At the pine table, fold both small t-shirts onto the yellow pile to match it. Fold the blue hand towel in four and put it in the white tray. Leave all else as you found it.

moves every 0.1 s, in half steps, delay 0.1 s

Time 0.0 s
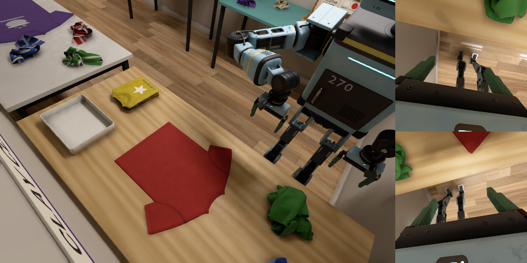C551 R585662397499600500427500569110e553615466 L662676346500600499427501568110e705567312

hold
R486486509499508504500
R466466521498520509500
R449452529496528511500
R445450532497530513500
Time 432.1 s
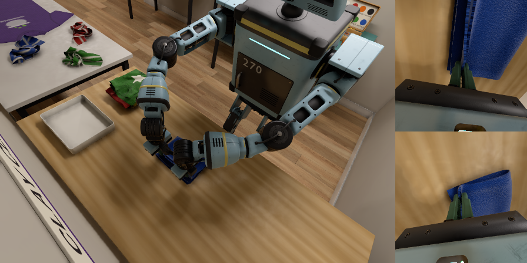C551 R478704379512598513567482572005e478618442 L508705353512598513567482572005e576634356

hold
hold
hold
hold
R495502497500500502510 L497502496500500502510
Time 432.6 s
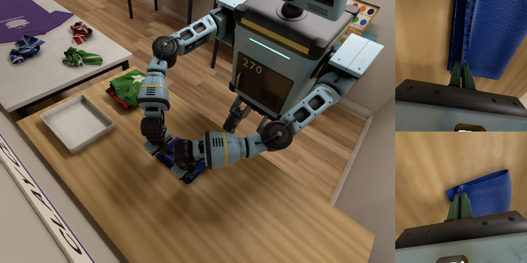C551 R478704379512599512568483572004e477618442 L508705353512598513567482572005e576634356

R493502493500500502518 L494502493498500502518
R494500493498498500500 L494500491
R494498493496500501507 L493498493498500502507
R493498493496500503500 L493500495496500503500
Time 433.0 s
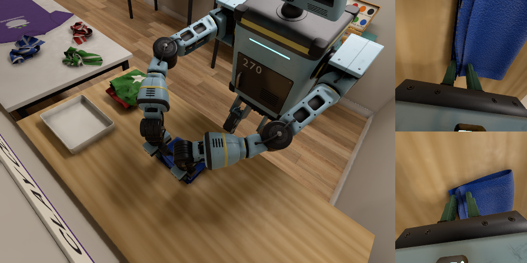C551 R477704378511599511567484572028e478618441 L507705352511599512567484572029e576633357

R494500493497500505507 L493500495495500503507
R494500491495500505500 L493500493495500505500
R492500491495500505500 L494500491495500505500
R490500490493500507500 L492500489493500506500
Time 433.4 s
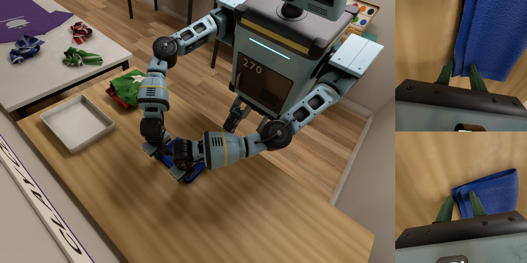C551 R475704376508599508568488573036e478618441 L506705350508599508568488572037e576634356

R489500488491500508500 L487498488491500508500
R487498486489500508500 L487498486492500510500
R487498486491500508500 L487500486492500510500
R487498486491500508500 L487500486491500508500
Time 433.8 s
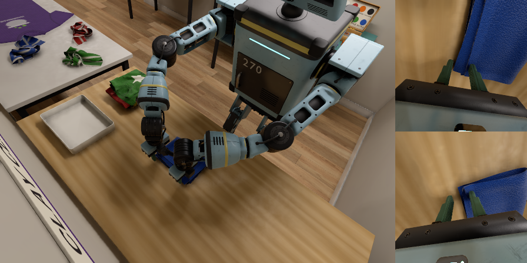C551 R473704374502600502568497573036e477617442 L503705348502600502568497573037e577634355

R487498486491500508500e498488500 L487498486491500508500
R487488488491500508500 L489488488491500508500
R489478488491500508500 L490478490493500507500
R490476490493500507500 L491474487493500506500e505484483
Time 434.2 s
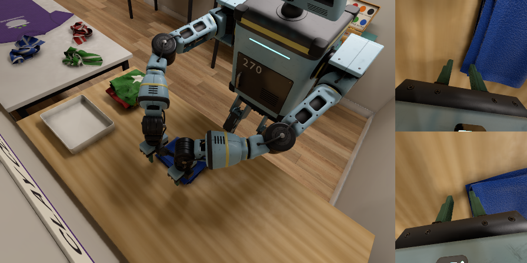C551 R470702371496600495568507573036e476614443 L500702345496600496568506573037e578633353

R492474491493500506500 L492474491493498506500e507484482
R503472504495500505500 L501472506495500505500
R515466515 L512466518496500503500
R523468524498500502500 L517464523
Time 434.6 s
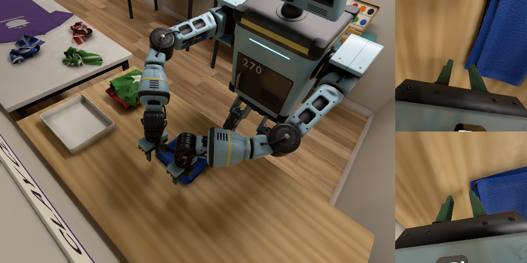C551 R470696371492599492568512573036e473609446 L500697345492599492568511573037e581631348

R523466524 L515466525498500502500
R521466524498500502500 L516466527498500502500
R520468520 L515468523498500500500
R513480514498500500500 L509480514
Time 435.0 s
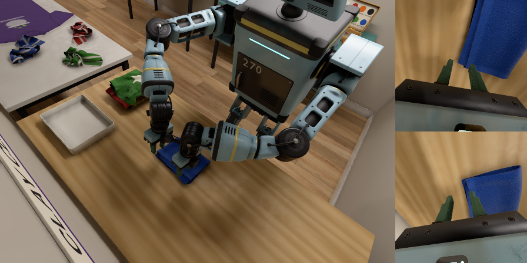C551 R475688376490599490567514572036e469603451 L504689351491599490568514572037e585629344

L503494505
hold
hold
hold
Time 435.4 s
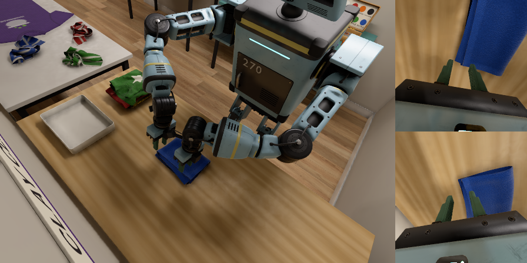C551 R476687377490599489568514572036e469602452 L504688352491599490568514572037e585629344

hold
R520504518498500502503 L518504519498500502503
R538508537496500503507 L536506538497500505506
R544506548495500505500 L548508543495500505500
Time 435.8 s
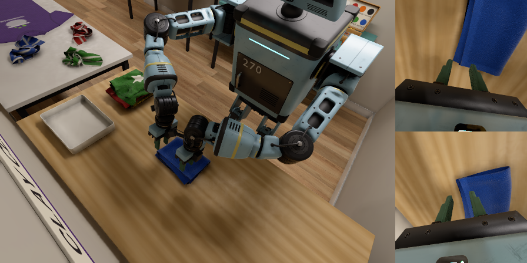C551 R480688380489599488567516572043e468602454 L508689356489599489567516572043e588631342

R544506548497500505503 L546506544495500503504
R544508548496500503500e492492520 L544510544496500503500
R542510545496500503500 L541512543496500503500
R532514536496500503500 L535514534496500503500e517510494
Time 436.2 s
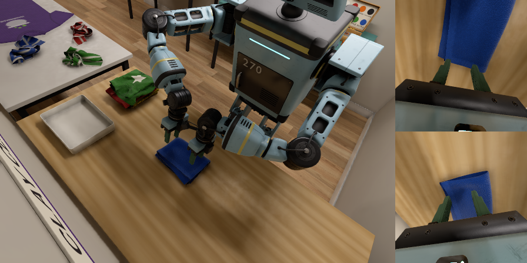C551 R489690390486598485567521572046e466600459 L517690365486598485567520572047e595635340

R526522527 L528520527
R521524522 L521522522
R521524522500500502500 L521524522500500500500
R521522522 L521524522
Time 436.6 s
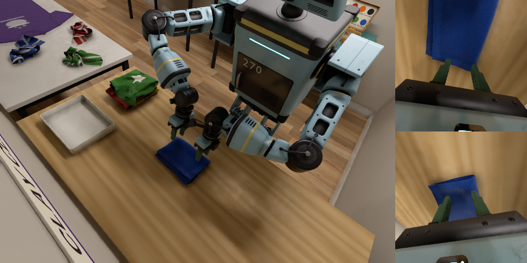C551 R494695396485598484567522571046e465603460 L523695370485598484567522571047e597638340

R519520521498500500500 L520522520498500500500
R511514514 L511514514
L503506505500500500500
hold
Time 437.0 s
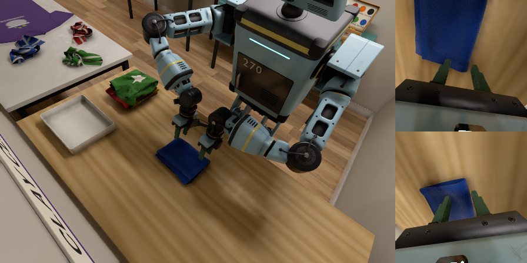C551 R497697399485597483566523571046e465606461 L525698373485597483567523571047e598640341

hold
R500512498502500500500 L502512500502500500500
R500524498504500497500 L502524500504500497500
R500530498504500497500 L502530500
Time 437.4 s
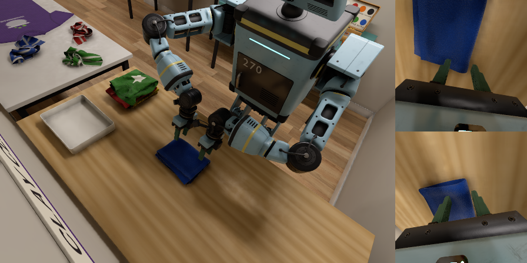C551 R497700399486598485567521571046e466607460 L526701373486598485567521571047e599641341

R500526498504500497500 L500526500504500497500
R500516498 L500518500
hold
R500502500
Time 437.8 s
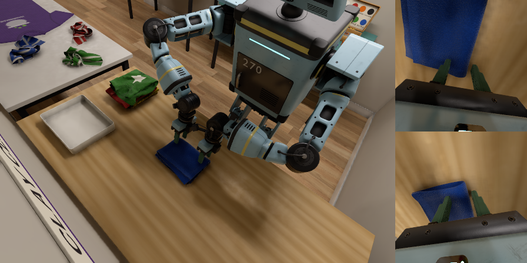C551 R497704398487598486567519572046e466609459 L526704373487598486567519572047e599643342

hold
R500500500
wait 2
R500498500
hold
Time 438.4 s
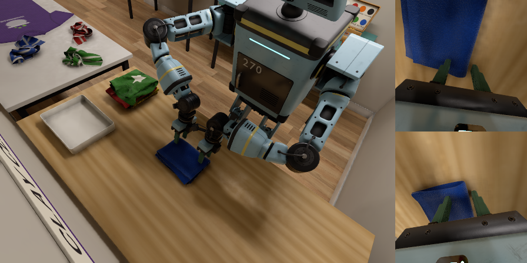C551 R497704398487598486567519572046e466609459 L526704373487598486567519572047e599643342

hold
hold
R500506500 L500506500
R500512500 L500512500
R500516500 L500514502
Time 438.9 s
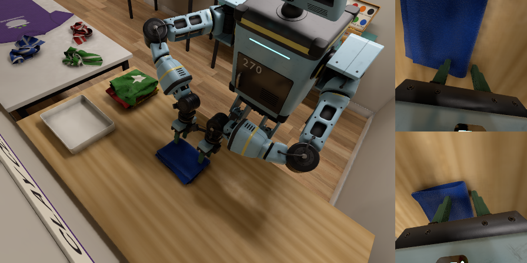C551 R497705398487598486567519572046e466610459 L526705373487598486567519572047e599643342

R500514500e503502493 L500512500
R500514500 L500514500
R500512500 L500514500
R500508500
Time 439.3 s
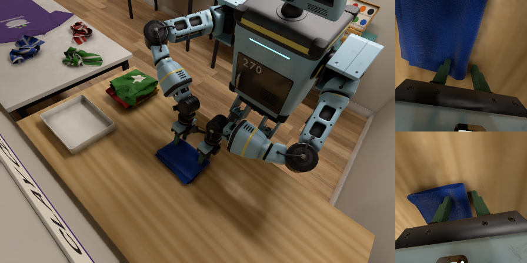C551 R497707398487598486567519572046e467611458 L526708373487598486567519572047e599644343

R500504500 L500504500
hold
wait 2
R498502498500500500496 L500504498500500500496
R497502496498500500492 L498504498498500500491
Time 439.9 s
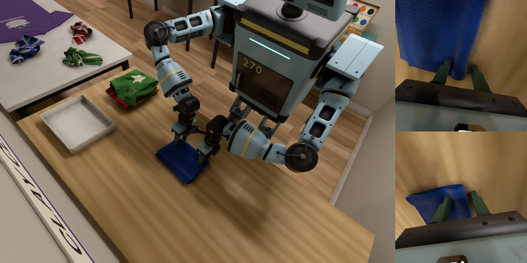C551 R497708398487598486567520572045e467611458 L526708373487598486567520572045e599644343

R497502496496500503500 L498504498498500500500
R498502498496500503493 L498502498498500502494
R498502498496500503500 L497502496496500503500
R498502498496500503497 L499504496496500503496
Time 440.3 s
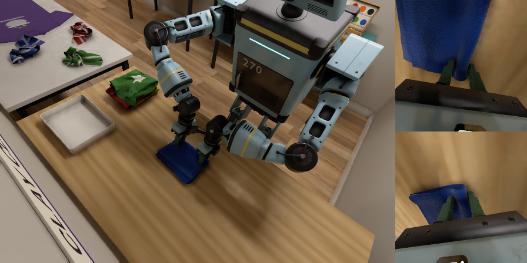C551 R496707397485597483567523571032e467612458 L525708373485597484566522571032e599644343

R495502497497500505500 L497504496497500505500
R495504497497500505494 L497504496495500505495
R497502496495500505500 L497504496495500505500
R498502498495500505497 L497504496495500505495
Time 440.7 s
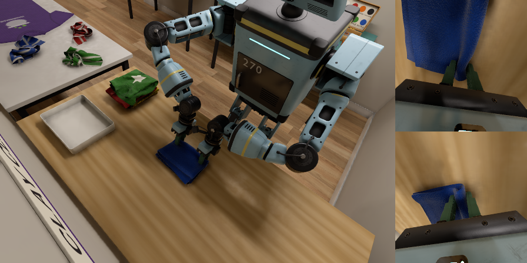C551 R495707396481596480566527570023e467612459 L524708372481596480566527570024e600645343

R496502499493500506500 L497504495493500506500
R495504497491500508493 L499504494491500506495
R495504497492500510500 L499504494489500508500
R495502497492500510492 L499506494489500508492
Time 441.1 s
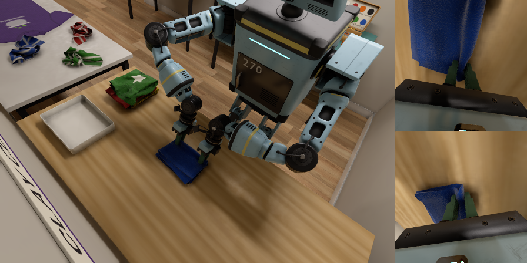C551 R495707396477594475564534569016e467614459 L523708371477594475564534569017e600645343

R495502497491500508492 L499506494491500508492
R493502497491500508494 L499504494493500506494
R495502497495500505494 L499504494496500503494
R496504499498500502495 L499506494498498500494
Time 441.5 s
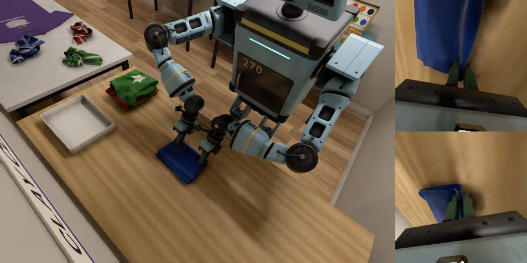C551 R495707395471591469562542566010e467615460 L523708371471591470562542566012e601646343

R496504499500500500495 L499506496500498500494
R496502501500500500495 L499506496500500500495
hold
hold
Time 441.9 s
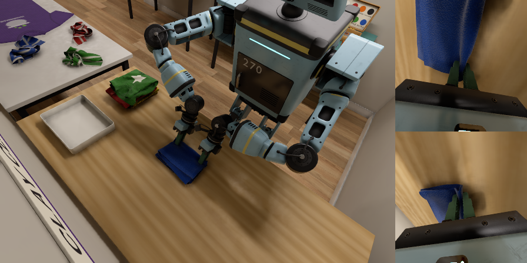C551 R495707395472591468562543566010e467615460 L523708371471591470562542566011e601646343

R498504498
hold
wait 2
R496492499500502502500 L499494494498500500500e497490495
R493480495498502502500 L496482493496500503500
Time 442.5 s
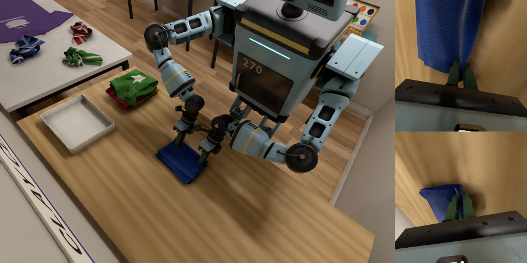C551 R495706395471590469562543566010e467615460 L523707371471591469562543566011e600645343

R491474494497500505500 L496476491496498503500
R493472493497500505500e496480501 L494474493496498503500
R487464488497500505500e496474501 L489464486496500503500
R482458481496500503500e496470501 L483458479495500503500
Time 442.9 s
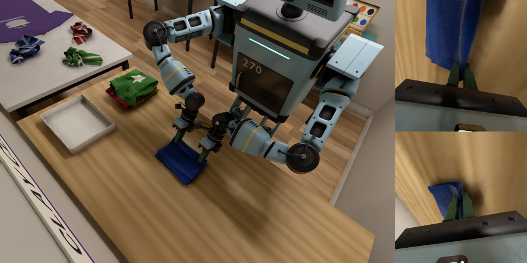C551 R493700393469589467561546565009e466611460 L521701369469589467561545565010e600642341

R477456478496500503500e496470503 L479456476495500503500
R477458478497500505500e496472503 L479456478496500503500
R477456478495500505500e496472503 L479454478496500503500
R477456478 L479456476496500503500
